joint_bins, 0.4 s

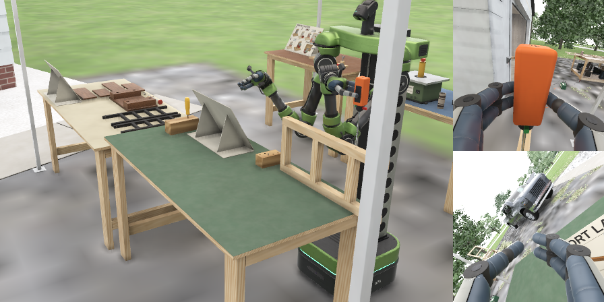R joints 41 8 136 100 -67 91, 535 -337 1168, 97 22 -7, 11 -70 -71, 12, tips 0 -15 146, 12 14 147, -12 14 147. L joints -4 43 127 -59 -90 104, 515 419 1293, -9 99 -12, 100 9 1, 35, tips 0 28 145, 12 -24 145, -12 -24 145. Torso joints 500. Base. Camera 1955 1692 1815, -51 -77 -38, -84 55 0

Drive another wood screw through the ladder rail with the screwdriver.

128 128 128 128 128 128 26 128 128 128 128 128 128 128 128 128 128 126 128 128 129 130 41 128 128 128 128 128 128 128 128 128 128 128 128 128
